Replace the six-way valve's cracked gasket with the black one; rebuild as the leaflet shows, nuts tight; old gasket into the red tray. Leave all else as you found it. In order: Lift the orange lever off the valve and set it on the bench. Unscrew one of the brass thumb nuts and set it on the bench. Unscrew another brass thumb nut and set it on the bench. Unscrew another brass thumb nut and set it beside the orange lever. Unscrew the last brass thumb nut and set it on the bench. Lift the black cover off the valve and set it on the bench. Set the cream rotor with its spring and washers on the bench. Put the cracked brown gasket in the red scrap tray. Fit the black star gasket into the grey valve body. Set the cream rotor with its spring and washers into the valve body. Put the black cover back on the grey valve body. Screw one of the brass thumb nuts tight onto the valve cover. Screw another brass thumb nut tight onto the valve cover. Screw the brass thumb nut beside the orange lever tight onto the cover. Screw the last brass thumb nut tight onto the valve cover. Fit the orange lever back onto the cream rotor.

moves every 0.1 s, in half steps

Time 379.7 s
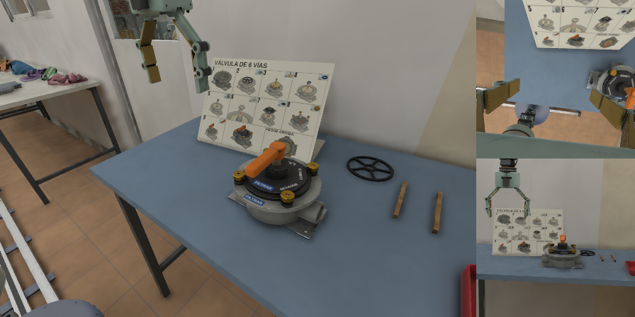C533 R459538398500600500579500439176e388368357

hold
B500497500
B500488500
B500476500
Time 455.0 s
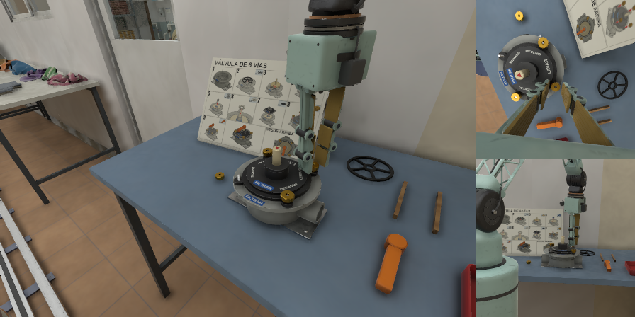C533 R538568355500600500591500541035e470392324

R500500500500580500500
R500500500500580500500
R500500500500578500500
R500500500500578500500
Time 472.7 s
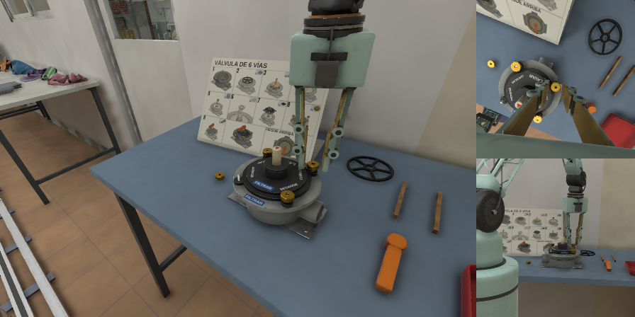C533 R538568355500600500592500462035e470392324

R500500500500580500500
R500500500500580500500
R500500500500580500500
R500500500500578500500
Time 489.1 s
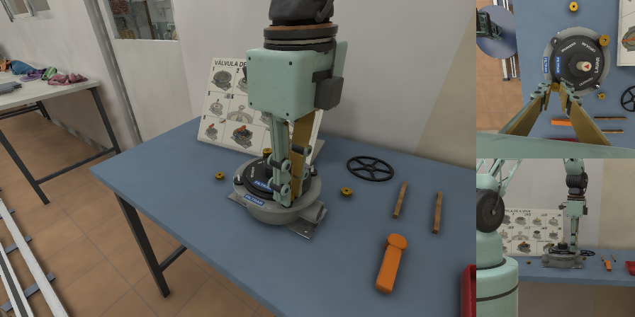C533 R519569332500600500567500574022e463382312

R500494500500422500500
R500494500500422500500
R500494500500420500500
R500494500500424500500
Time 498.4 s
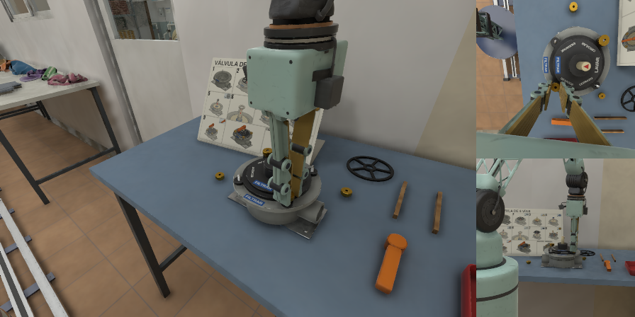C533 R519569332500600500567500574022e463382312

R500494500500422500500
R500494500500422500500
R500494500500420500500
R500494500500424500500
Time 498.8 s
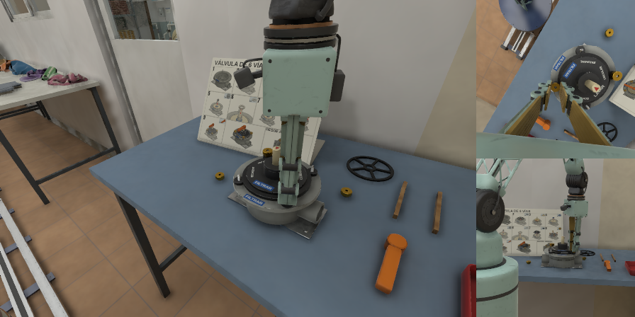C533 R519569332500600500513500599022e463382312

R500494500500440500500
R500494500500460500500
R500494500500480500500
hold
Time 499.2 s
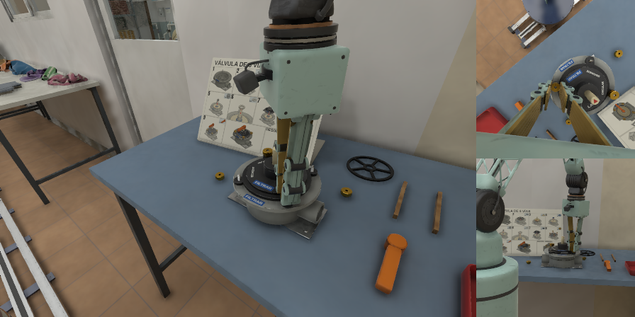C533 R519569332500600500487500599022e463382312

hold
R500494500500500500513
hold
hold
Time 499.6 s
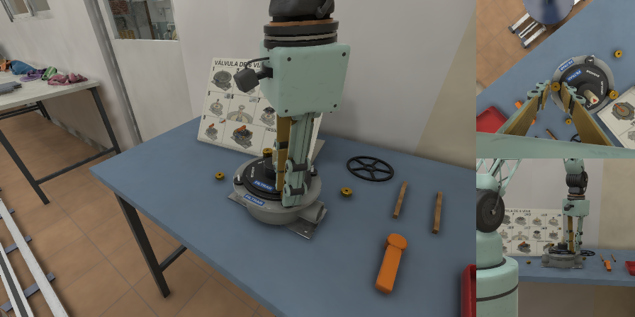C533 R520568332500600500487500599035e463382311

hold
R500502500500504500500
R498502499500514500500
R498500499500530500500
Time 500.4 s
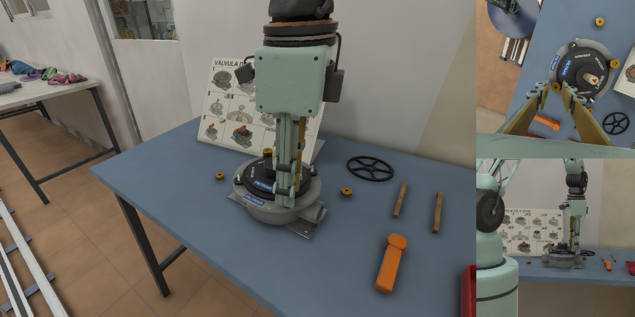C533 R519568332500600500547500589035e463382312

R500500500500578500500
R500500500500578500500
R500500500500580500500
R500500500500580500500
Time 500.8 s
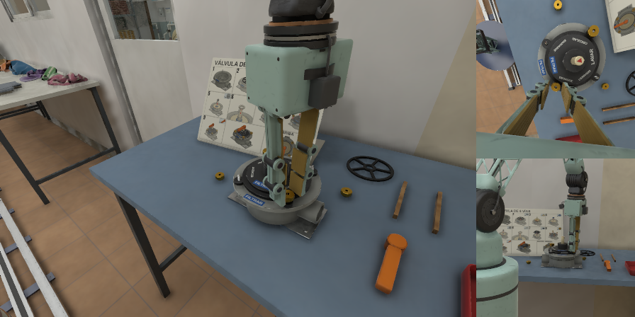C533 R519568332500600500589500546035e463382312

R500500500500578500500
R500502500500578500500
R500500500500580500500
R500500500500580500500
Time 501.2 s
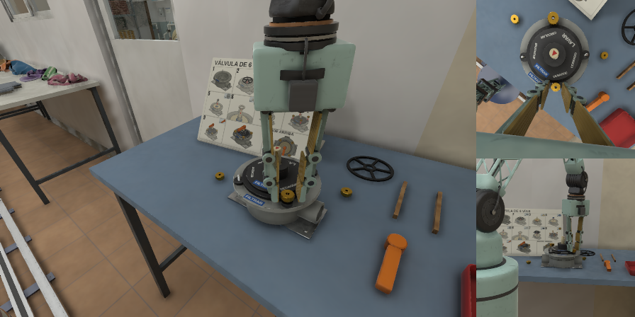C533 R519568332500600500599500487035e463382312

R500500500500578500500
R500502500500578500500
R500500500500578500500
R500500500500578500500
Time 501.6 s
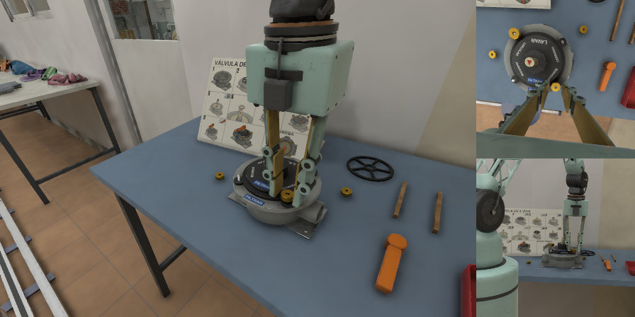C533 R519568332500600500574500433035e463382312

R500500500500580500500
R500502500500580500500
R500500500500580500500
R500500500500578500500
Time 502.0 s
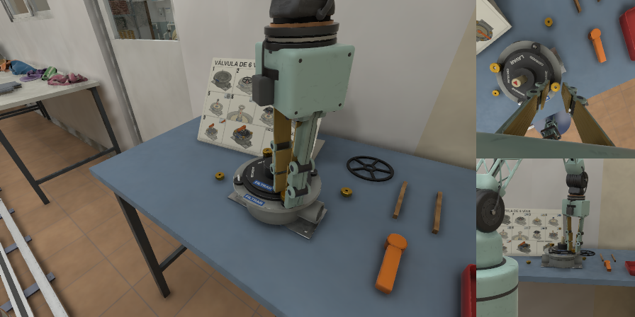C533 R519569332500600500522500403035e463382312

R500500500500578500500
R500500500500580500500
R500500500500580500500
R500500500500578500500
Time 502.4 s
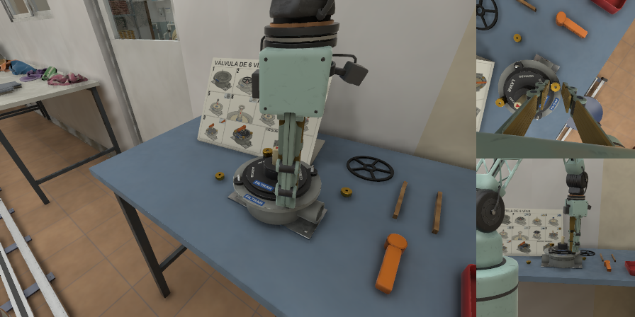C533 R519569332500600500463500407035e463382312

R500500500500578500500
R500500500500578500500
R500500500500580500500
R500500500500580500500
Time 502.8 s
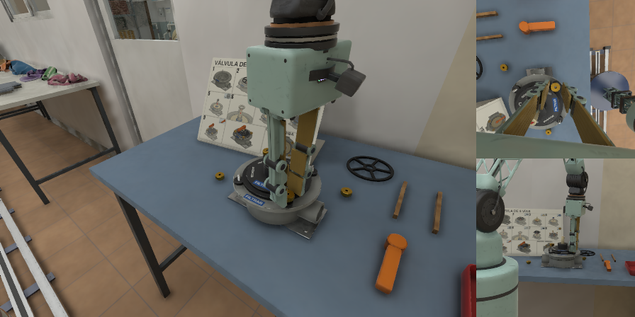C533 R519569332500600500416500445035e463382311

R500502500500580500500
R500502500500578500500
R500500500500578500500
R500500500500578500500
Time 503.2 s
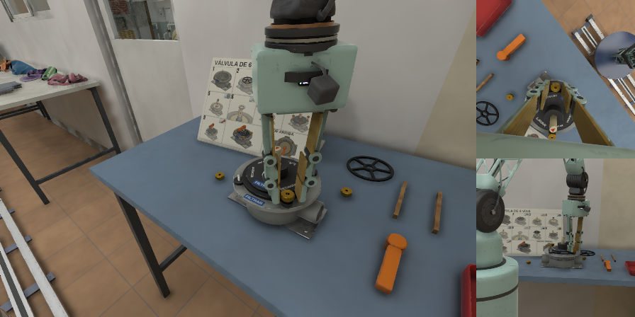C533 R519569332500600500400500503035e463382311

R500500500500578500500
R500500500500580500500
R500500500500568500500
R500500500500550500500
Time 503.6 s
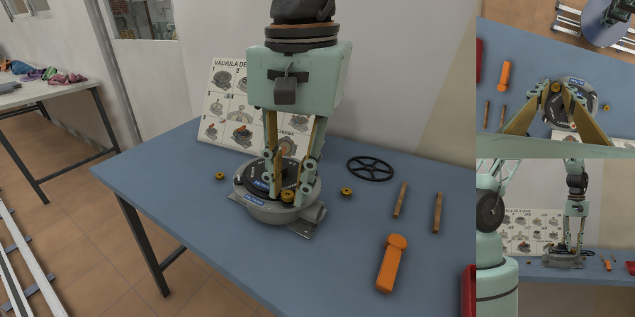C533 R519569332500600500416500554035e463382311

R500500500500530500477
hold
hold
hold
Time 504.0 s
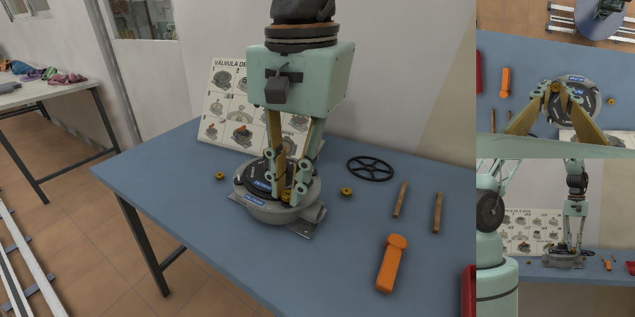C533 R519569332500600500421500561022e463382311

hold
hold
R500500500500492500500
R500500500500480500500
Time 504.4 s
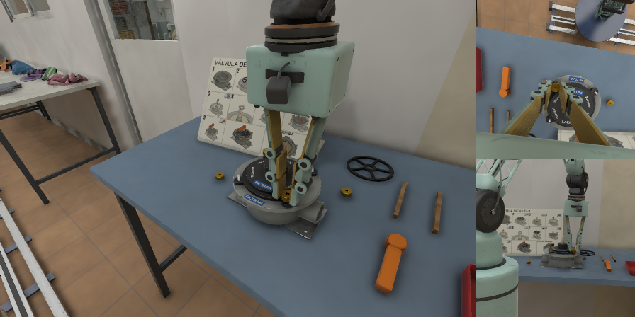C533 R519569332500600500418500558022e463382311

R500500500500460500500
R500500500500438500500
R500500500500424500500
R500500500500420500500
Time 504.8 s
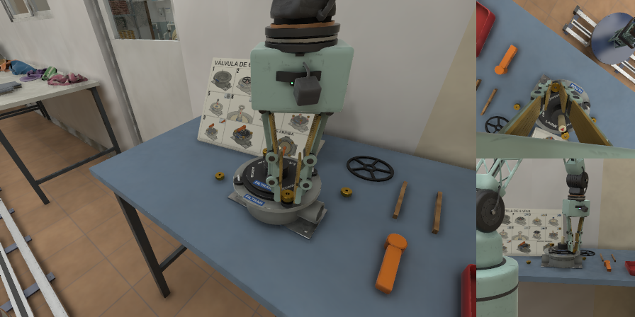C533 R519569332500600500401500513022e463382311

R500500500500420500500
R500500500500422500500
R499500502500422500500
R499500502500420500500
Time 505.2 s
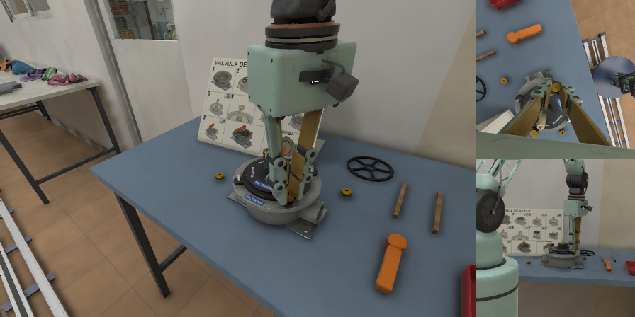C533 R520569332500600500411500454022e463382312

R500498500500420500500
R500498500500422500500
R500498500500422500500
R499498502500420500500
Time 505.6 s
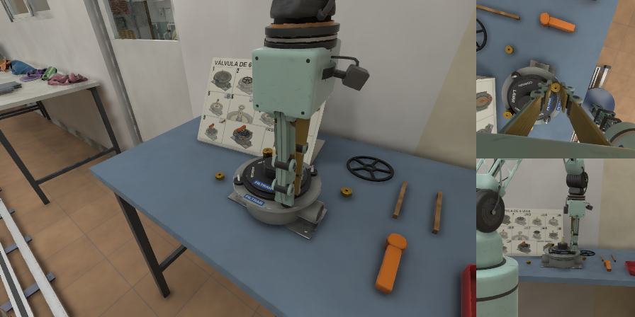C533 R520569332500600500454500411022e463382312

R498498499500420500500
R498498499500422500500
R498498499500422500500
R498498499500420500500
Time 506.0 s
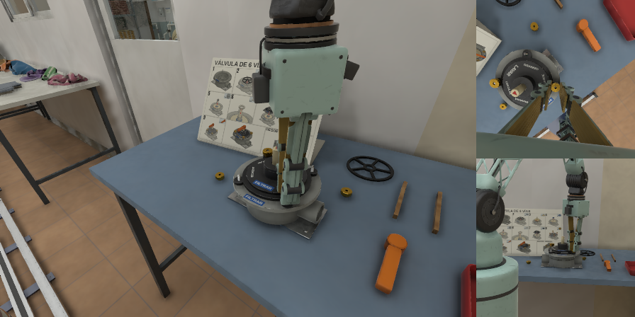C533 R520569332500600500512500401022e463382312

R498498499500420500500
R498498499500422500500
R498498499500422500500
R498498499500420500500
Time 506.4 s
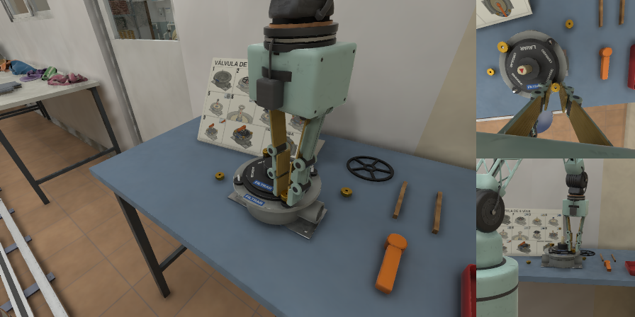C533 R520569332500600500567500426022e463382312

R498496499500420500500
R498496499500422500500
R498496499500422500500
R498496499500420500500
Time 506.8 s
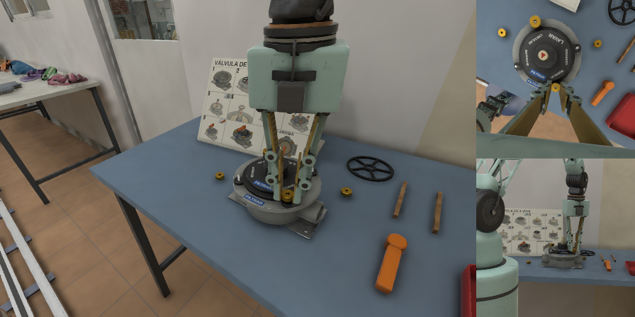C533 R519569332500600500597500477022e463382311

R500496500500420500500
R501496498500422500500
R501496498500422500500
R500496500498420499500
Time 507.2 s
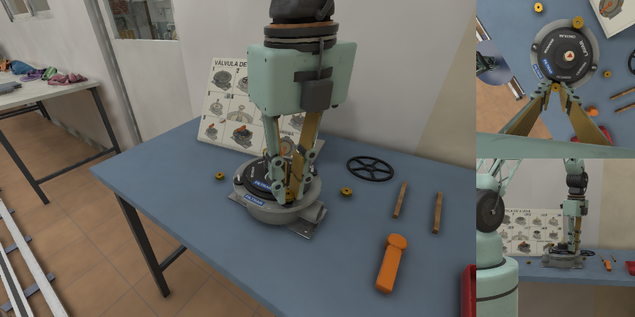C533 R519569332500600500593500537022e463382311

R500496500498420499500
R500496500500422500500
R501496498502422501500
R501496498500420500500
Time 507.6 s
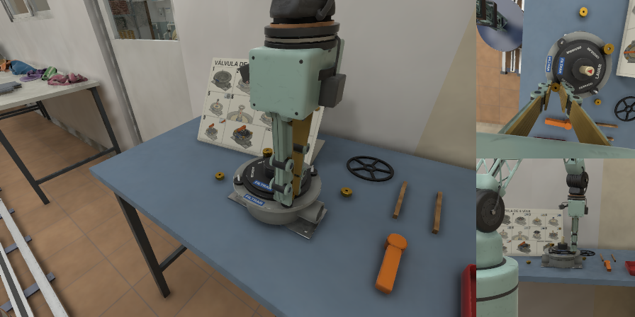C533 R519569332500600501555500583022e463382311

R501496498498420499500
R500494500498420499500
R500494500500426500500
R500494500500442500500
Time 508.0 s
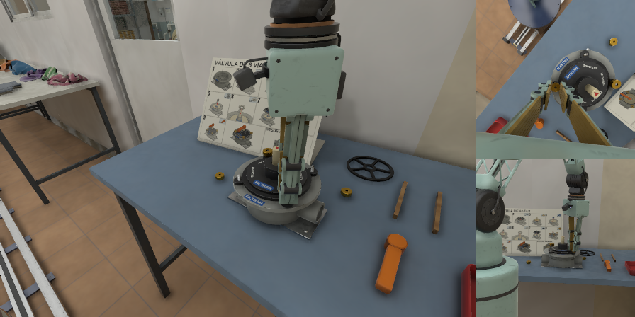C533 R519569332499600500501500600022e463382311

R500494500498460499500
R500494500501480498500
R500494500501494498500
hold
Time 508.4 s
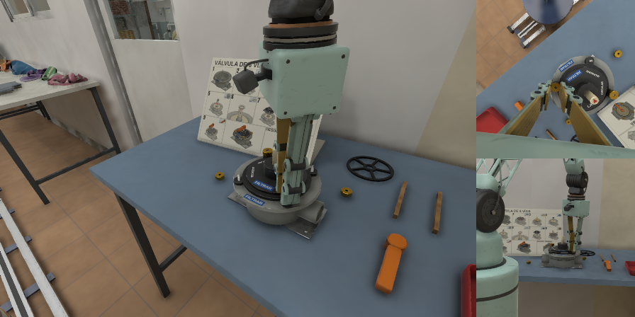C533 R519569332500600500487500599022e463382311

hold
R500496500500500500513
hold
hold
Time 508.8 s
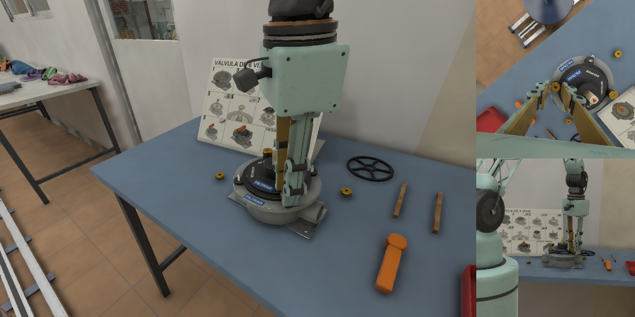C533 R519568332500600500487500599035e463382311

hold
R500500500500502500500
R500500500500514500500
R500500500500532500500
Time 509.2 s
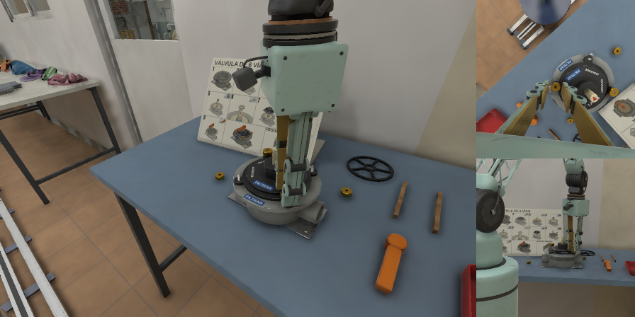C533 R519568332500600500495500600035e462382311

R500502500500554500500
R500500500500570500500
R500500500500578500500
R500500500500580500500
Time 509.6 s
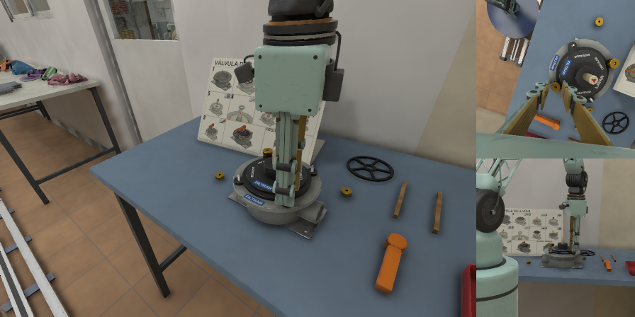C533 R519568332500600500547500588035e462382311

R500500500500580500500
R500500500500580500500
R500500500500580500500
R500502500500580500500
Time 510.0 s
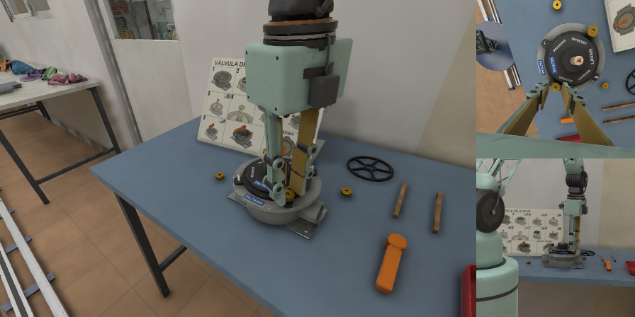C533 R519568332500600500589500545035e463382312

R500502500500580500500
R500500500500578500500
R500500500500578500500
R500500500500580500500
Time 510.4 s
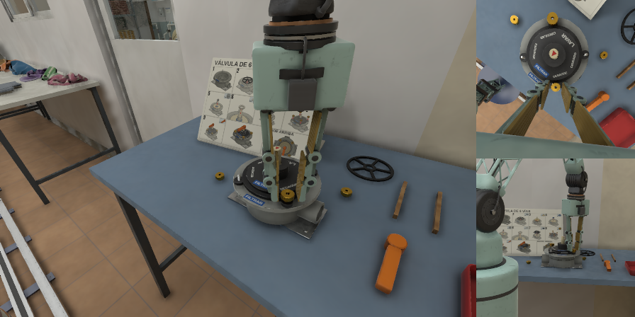C533 R519568332500600499599500486035e463382312

R500500500500580500500
R500500500500580500500
R500500500500580500500
R500502500500578500500
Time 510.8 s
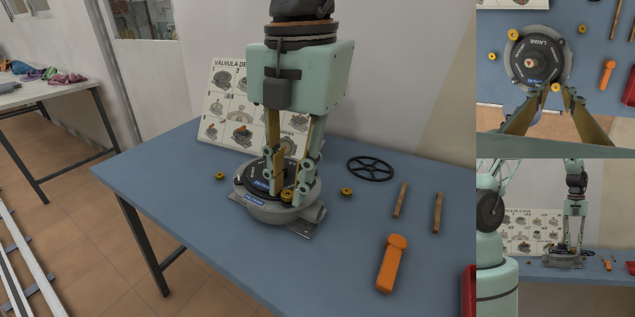C533 R519568332500600499573500431035e463382312

R500500500500578500500
R500500500500580500500
R500500500501580498500
R500500500501580498500
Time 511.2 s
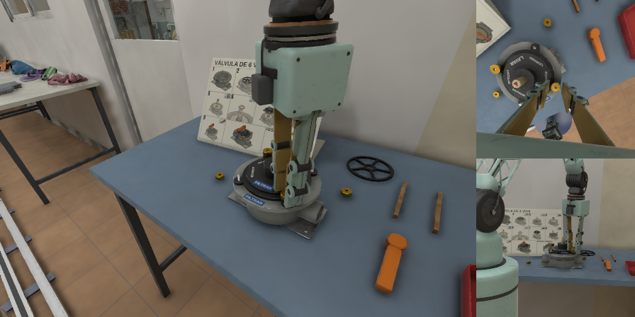C533 R519568332500600500520500402035e463382312

R500500500500580500500
R500500500500580500500
R500502500500578500500
R500500500502578501500
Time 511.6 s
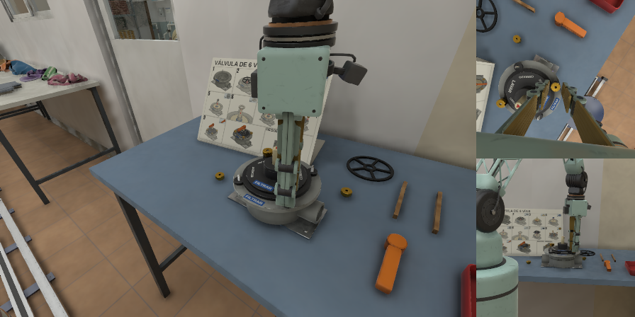C533 R519568332500600500460500408035e463382312

R500500500502580501500
R500500500500580500500
R500502500500580500500
R500502500500580500500
